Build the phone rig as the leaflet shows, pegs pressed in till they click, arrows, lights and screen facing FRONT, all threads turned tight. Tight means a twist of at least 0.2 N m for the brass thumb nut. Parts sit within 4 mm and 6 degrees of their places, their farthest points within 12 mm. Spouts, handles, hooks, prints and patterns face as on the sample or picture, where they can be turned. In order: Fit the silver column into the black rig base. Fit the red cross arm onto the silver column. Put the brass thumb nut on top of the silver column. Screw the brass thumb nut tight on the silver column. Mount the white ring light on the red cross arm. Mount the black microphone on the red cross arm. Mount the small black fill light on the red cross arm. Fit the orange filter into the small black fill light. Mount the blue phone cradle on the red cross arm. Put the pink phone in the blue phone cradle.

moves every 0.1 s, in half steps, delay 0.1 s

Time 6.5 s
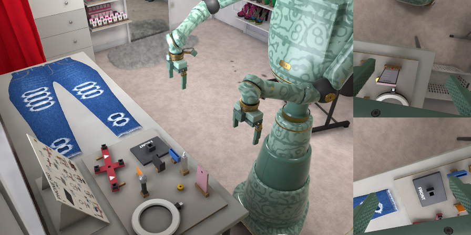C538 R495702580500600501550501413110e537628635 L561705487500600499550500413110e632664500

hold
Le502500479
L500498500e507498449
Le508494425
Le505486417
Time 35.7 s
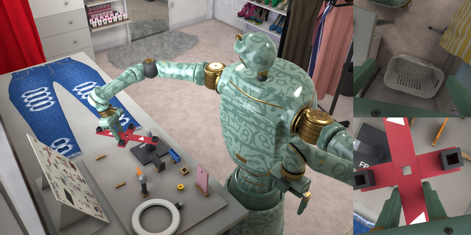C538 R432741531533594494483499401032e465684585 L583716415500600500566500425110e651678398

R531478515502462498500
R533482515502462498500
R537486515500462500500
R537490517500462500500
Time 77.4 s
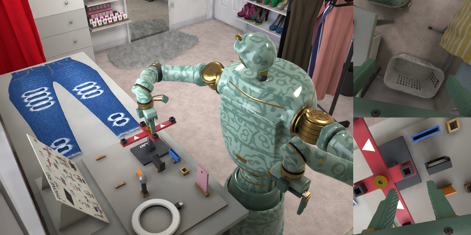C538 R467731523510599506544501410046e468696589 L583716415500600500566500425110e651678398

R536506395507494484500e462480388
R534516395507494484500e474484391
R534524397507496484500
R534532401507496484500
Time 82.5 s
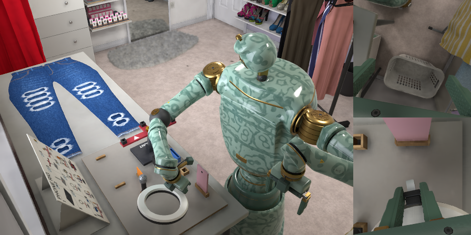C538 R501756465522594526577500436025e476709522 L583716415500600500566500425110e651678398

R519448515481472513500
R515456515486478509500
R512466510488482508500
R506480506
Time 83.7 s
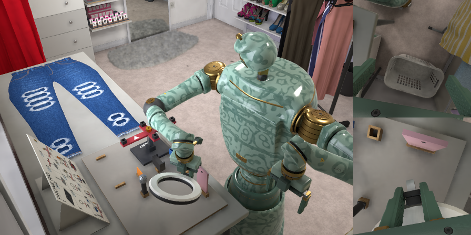C538 R505742468508598516589501454025e472696525 L583713415500600500566500425110e651675398

R500458502e504428508 L502460502e502462504
R500450500e506422508 L500452500e502458506
R500444500e506418506 L500446500e502452506
R500450502e506430506 L502450502e502454506
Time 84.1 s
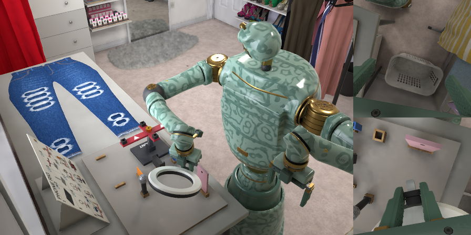C538 R505730469508598516589501454025e473679526 L583701415500600500566500425110e651666399

R500460502e508446506 L502462502e502462504
R500460500e510446506 L500462502e502462504
R500454498e510442504 L500456500e502456506
R502456500e510446504 L500458500498500502500e504456506
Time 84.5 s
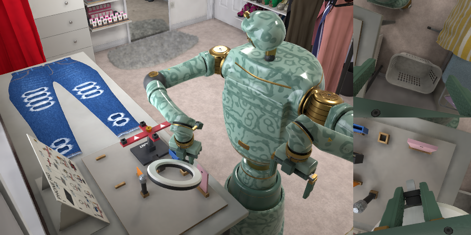C538 R505723469508598516589500454025e475667527 L583694415500600500566500425110e651657400

R502458502e510446504 L500458502e504458506
R500452500e510442504 L502452502e502454504
R500454500e508444504 L502454500e502454504
R500460500498502502500e508450504 L500460500e500458504
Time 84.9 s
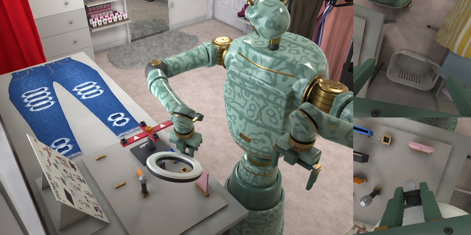C538 R505713469508598516589501454025e477655528 L583683416499600499566500425110e652647401

R500458500e508450504 L500458500e500458504
R500456500498500500500e508450504 L500458500500500500500e502456504
R500456502e508450502 L502460502e502456504
R500456502e508448502 L500458502e502454504
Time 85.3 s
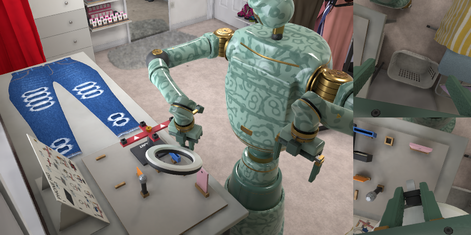C538 R505705469508598516589500454025e479644528 L583675415499600499566500425110e652638402

R500452500e508444502 L500452500e500452504
R500454500e508448500 L500454500e500454504
R500454500e508448500 L500456502e500454504
R502454500e508448500 L500456502e500454504
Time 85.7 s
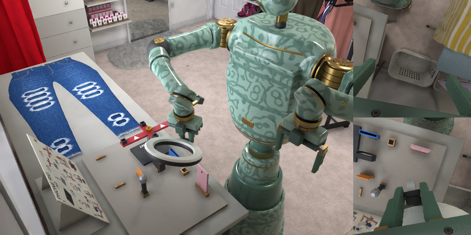C538 R505695469508598516589500454025e481632529 L583666415499600499566500425110e652628403

R502452500e508446500 L500452500500500500500e502452504
R500454502e506448500 L502454500e502452504
R500458500e506452500 L502458500e502456502
R500458500e506452500 L500460502e500458502
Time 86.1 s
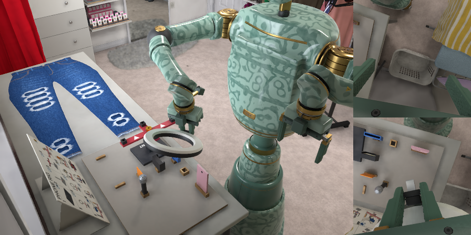C538 R505686469508598515589500454025e482621529 L583656415499600499566500425110e653618404

R500462500e506454500 L500464502e500458502
R500470500e506460498 L500470502e502460504
R500478500e504470498 L500480500e502472502
R500488502e500484502 L500490500
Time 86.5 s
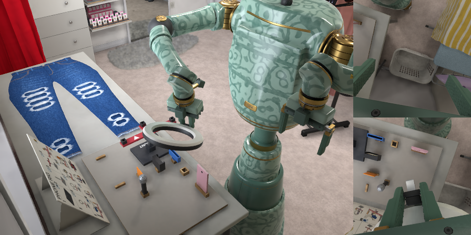C538 R505679468508598515589500454025e483613529 L583650415499600499566500425110e653610404

Re500492500
R500496500500500500500
L502496500500500500500
R500496500
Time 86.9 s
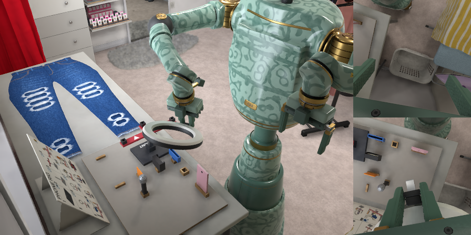C538 R505679468508598516589500454025e483612528 L583650415499600499566500425110e653610404

hold
L500498502 B501498498
B503490493
B506479486
